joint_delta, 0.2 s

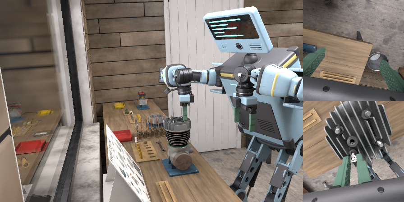R joints 123 30 -85 106 98 -96 -68, 460 -99 274, 0 0 -100, -57 -82 0, 14. L joints 125 51 -79 126 105 -100 57, 389 205 302, 0 -1 -100, 34 94 -1, 110. Torso joints 406. Base. Camera 1253 959 672, -49 -84 -23, -86 51 -6

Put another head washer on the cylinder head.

R499500499501499501500515 B500500500
